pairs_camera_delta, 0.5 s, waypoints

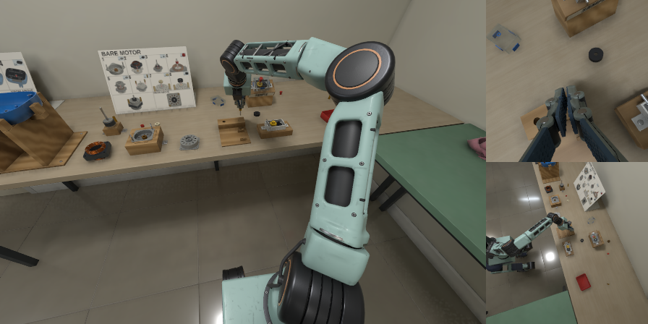R -12 -260 790, 4 15 99, 100 4 -5, 4. Base. Camera 502, 0 -70 -72

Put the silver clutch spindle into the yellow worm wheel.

position x=+96 y=+10 z=-41 rotation rx=-0.1 ry=+2.4 rz=+2.4 grip=-4
